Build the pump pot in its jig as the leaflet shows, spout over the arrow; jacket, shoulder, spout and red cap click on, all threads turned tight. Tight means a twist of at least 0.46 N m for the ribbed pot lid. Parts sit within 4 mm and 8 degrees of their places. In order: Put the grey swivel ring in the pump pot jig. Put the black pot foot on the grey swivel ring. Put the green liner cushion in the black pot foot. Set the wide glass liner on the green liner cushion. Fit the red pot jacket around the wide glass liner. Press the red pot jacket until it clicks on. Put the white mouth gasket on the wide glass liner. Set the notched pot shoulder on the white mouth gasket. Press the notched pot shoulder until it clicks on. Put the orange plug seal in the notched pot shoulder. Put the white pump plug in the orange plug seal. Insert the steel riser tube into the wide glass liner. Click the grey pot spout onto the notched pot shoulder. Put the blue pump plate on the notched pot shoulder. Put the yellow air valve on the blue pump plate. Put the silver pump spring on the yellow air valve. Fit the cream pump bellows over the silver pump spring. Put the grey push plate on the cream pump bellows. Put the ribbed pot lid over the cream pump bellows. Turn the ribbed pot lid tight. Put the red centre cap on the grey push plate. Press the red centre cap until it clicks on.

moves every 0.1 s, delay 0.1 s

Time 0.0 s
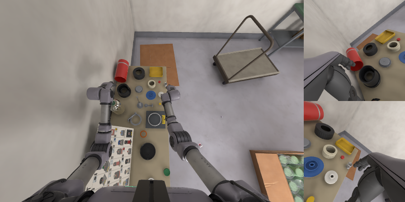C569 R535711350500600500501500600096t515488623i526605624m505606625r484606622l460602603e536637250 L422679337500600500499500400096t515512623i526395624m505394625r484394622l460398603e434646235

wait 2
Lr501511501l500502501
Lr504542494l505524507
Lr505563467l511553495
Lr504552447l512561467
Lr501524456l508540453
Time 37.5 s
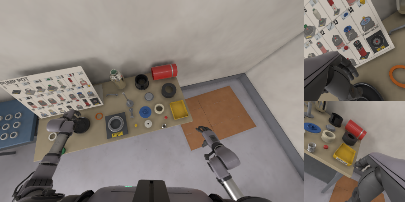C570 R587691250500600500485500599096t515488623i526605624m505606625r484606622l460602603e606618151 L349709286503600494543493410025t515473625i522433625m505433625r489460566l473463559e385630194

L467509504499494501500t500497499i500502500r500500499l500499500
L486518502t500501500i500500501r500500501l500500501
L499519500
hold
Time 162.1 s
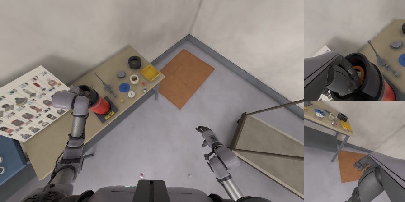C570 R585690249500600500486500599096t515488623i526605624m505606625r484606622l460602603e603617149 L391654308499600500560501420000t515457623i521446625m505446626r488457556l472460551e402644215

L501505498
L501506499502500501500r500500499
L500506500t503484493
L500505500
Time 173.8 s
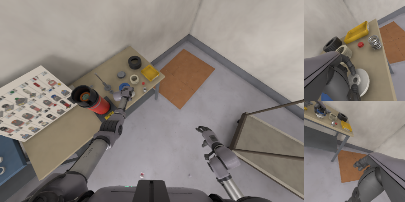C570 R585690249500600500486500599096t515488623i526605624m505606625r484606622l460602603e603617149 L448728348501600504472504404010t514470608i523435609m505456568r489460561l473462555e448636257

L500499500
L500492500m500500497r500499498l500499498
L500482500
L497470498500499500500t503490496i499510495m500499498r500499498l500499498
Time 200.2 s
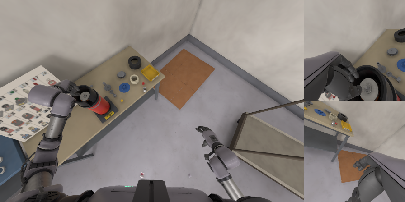C570 R585690249500600500486500599096t515488623i526605624m505606625r484606622l460602603e603617149 L387641311499600504546504411018t515470624i522437625m505437625r489460566l473462559e382629215

B503504498
B509511494
B515519489
B522528484
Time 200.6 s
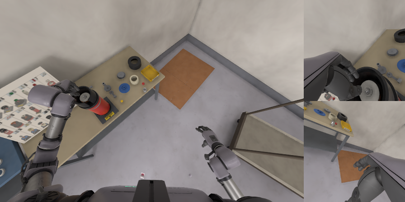C570 R584690249500600500487500599096t515488623i526605624m505606625r484606622l460602603e602617149 L386641312499600503545504411018t515470624i522437625m505437625r489460566l473462559e382629215

B528535479
B533541476
B537546473
B541550471
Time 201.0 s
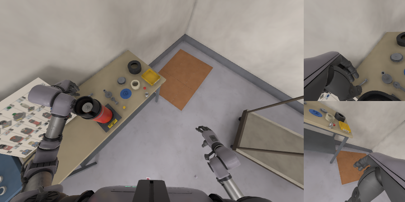C570 R578688255500600500487500599096t515488623i526605624m505606625r484606622l460602603e599614154 L381638319499600504545504411018t515470624i522437625m505437625r489460566l473462559e378627219

B543552469
B543553469
B543553469
B542551470
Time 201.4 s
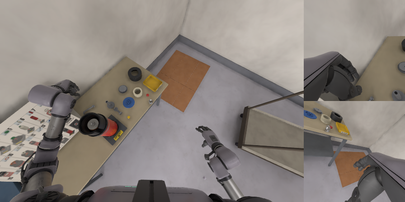C570 R586689255500600500489500599096t515488623i526605624m505606625r484606622l460602603e605615153 L389639322499600504544504410018t515470624i522437625m505437625r489460566l473462559e385627222

B539547472
B535543474
B530537478
B525531482
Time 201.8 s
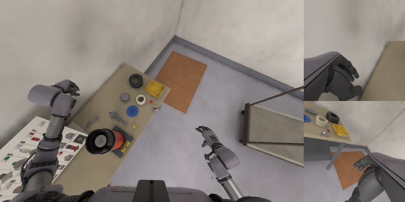C569 R583687254500600500487500599096t515488623i526605624m505606625r484606622l460602603e603614153 L386637318499600503545504411018t515469624i522437625m505437625r489460566l473462559e383626219

B519523487
B511514492
B504506496
hold
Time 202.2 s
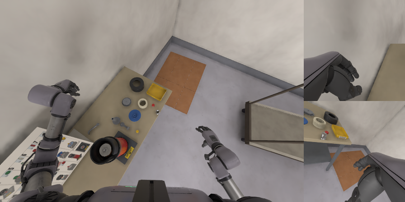C569 R586687253500600500487500599096t515488623i526605624m505606625r484606622l460602603e604613153 L388637317499600503545504411018t515469624i522437625m505437625r489460566l473462559e384625220

hold
hold
hold
hold
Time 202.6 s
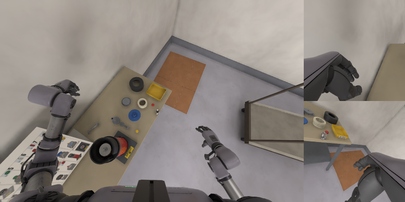C570 R584688252500600500487500599096t515488623i526605624m505606625r484606622l460602603e602614152 L386638315499600504546504411018t515469624i522437625m505437625r489460566l473462559e382626218

hold
L498509494500499500500t500503500i500497500m500497500
L495520487500498499500t500504500i500496500m500496500
L493532480500497499500m500496500
L491540476500496499500
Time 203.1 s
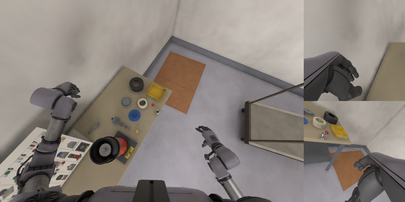C569 R586686253500600500487500599096t515488623i526605624m505606625r484606622l460602603e604613153 L387641313499600503547503412022t515472624i522434625m505435625r489460566l473462559e381623215

L491544473500495499500
L490544472500495499500
L489544473500496499500
L489544473500496498500
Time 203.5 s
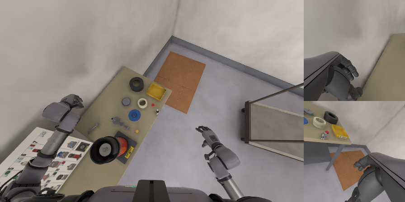C570 R584688252500600500487500599096t515488623i526605624m505606625r484606622l460602603e602614152 L381660301500600503553503415026t515473624i522433625m505433625r489460566l473462559e375619198

L490545472500495498500
L490544472500495499500
L490545473500496499500
L489545472500496499500
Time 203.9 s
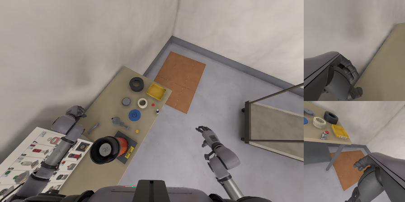C570 R584688252500600500487500599096t515488623i526605624m505606625r484606622l460602603e602614152 L377679289502600503558502419026t515473624i522433625m505432625r489460566l473462559e378619186

L490544472500495499500
L490545473500495499500
L491545476500496499500
L492543479500497499500
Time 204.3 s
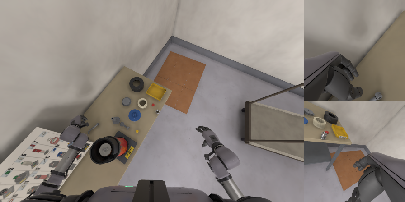C570 R584688252500600500487500599096t515488623i526605624m505606625r484606622l460602603e602614152 L373698277503600503564500423026t515473624i522433625m505432625r489460566l473462559e387625178

L495536487500498500500
L498527495
L500515500
hold
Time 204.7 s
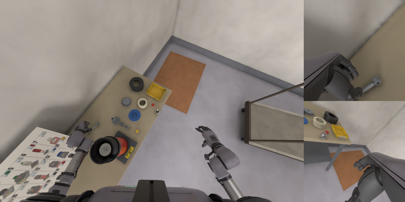C570 R584688252500600500487500599096t515488623i526605624m505606625r484606622l460602603e602614152 L371714271504600503566500425026t515473624i522433625m505432625r489460566l473462559e396632177

hold
hold
hold
L500508500
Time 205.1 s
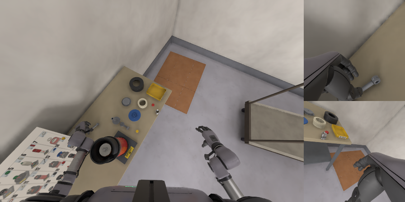C570 R584688252500600500487500599096t515488623i526605624m505606625r484606622l460602603e602614152 L371715271504600503566500425026t515473624i522433625m505432625r489460566l473462559e397633178

L500516500
L501520500
L501518501
L500517500
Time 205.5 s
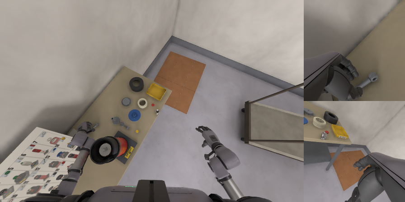C570 R584688252500600500487500599096t515488623i526605624m505606625r484606622l460602603e602614152 L371722271504600503566500425026t515473624i522433625m505432625r489460566l473462559e400636180

L500515500
L500509500
hold
hold
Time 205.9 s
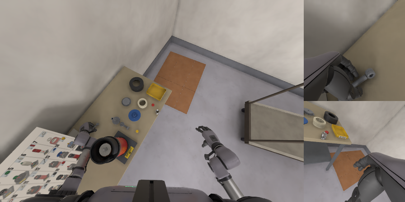C570 R584688252500600500487500599096t515488623i526605624m505606625r484606622l460602603e602614152 L371727272504600503566500425026t515473624i522433625m505432625r489460566l473462559e404639183

Lt500497500i500502500m500502500
Lt500494500i499505500m500505500
hold
Lt500495500i499506500m500505500
Lt500496500i499506500m500505500
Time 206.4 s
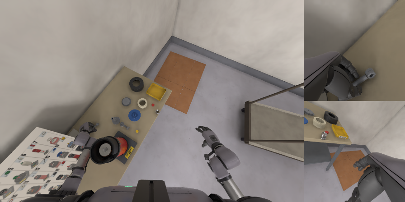C570 R584688252500600500487500599096t515488623i526605624m505606625r484606622l460602603e602614152 L371727271504600503566500425017t515469624i522437626m505436625r489460566l473462559e404639183

Lt500496500i499506500m500505500
Lt500496500i499506500m500505500
Lt500501500i500501500m500505500
Lt500497499i500503499m500501499
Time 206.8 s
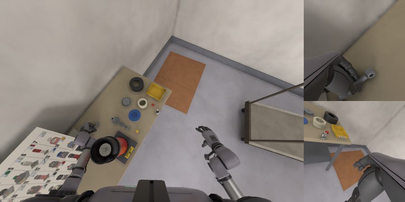C570 R584688252500600500487500599096t515488623i526605624m505606625r484606622l460602603e602614152 L371727272504600503566500425009t515466625i521442626m505442626r489460566l473462559e404639183

Lt501491497i500505498m500502498r500500499l500500499
Lt501485495i499507497m500503497r500500497l500500497
Lt501485495i499507497m500505497
Lm500505498r500500497
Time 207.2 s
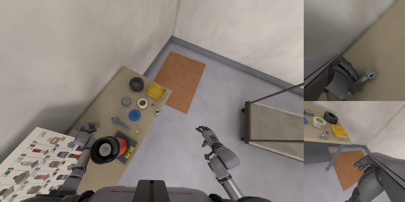C570 R584688252500600500487500599096t515488623i526605624m505606625r484606622l460602603e602614152 L371727271504600503566500425008t515465624i521443626m505442625r489460565l473462558e404639183

Lt502487496r500500497l500500498
Ll500500498
Li499508498r500500497l500500498
Lr500499497l500499498
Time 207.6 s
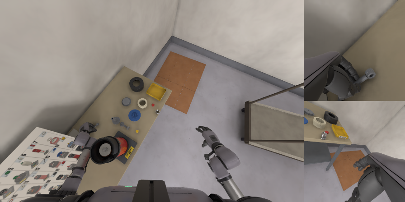C570 R584688252500600500487500599096t515488623i526605624m505606625r484606622l460602603e602614152 L371727271504600503566500425007t515465624i521443625m505442625r489460561l473462555e404639183

hold
Lr500499497l500499498
hold
Rr500499500
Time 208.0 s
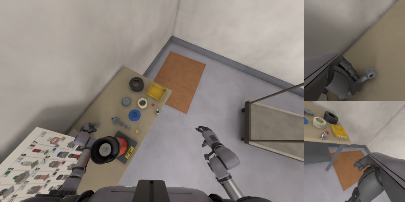C570 R584688252500600500487500599096t515488623i526605624m505606625r484606622l460602603e602614152 L371727271504600503566500425007t515465624i521443626m505442625r488458557l473461553e404639183

Rr502480500l502492504 Li499508497r500499499l500499499
Rr504448487l508464505
Rr505437457l512440485
Rr503457447l511446458
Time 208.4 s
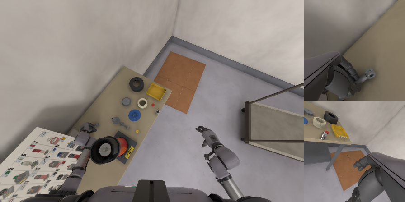C570 R584688252500600500487500599096t515488623i526605624m505606625r487569617l465579610e602614152 L371727271504600503566500425007t515465624i521443626m505442625r488458556l472460552e404639183

Rr501484461l505471454
Rr500499483l501494472
Rr500500494l500501490
R499500501t500501501i500499501m500498500l500501496 L500499500
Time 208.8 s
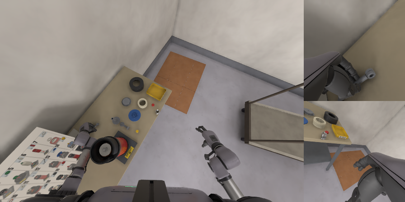C570 R584688252500600500487500599096t515488623i526605624m505606625r489540569l473536563e602614152 L371727271504600503566500425007t515465624i521443626m505442625r488457556l472460551e404639183

R496498508498503502500t500505501i500495501m500495500l500501497 L500491500
R491495516495506505500t500508501i499492501m500492500 L500480501
R485493526492508507500t500510501i499491500m500490500 L498470508501501499500
R482491533490510509500t500511501i499494499m500489500 L497464517501504499500
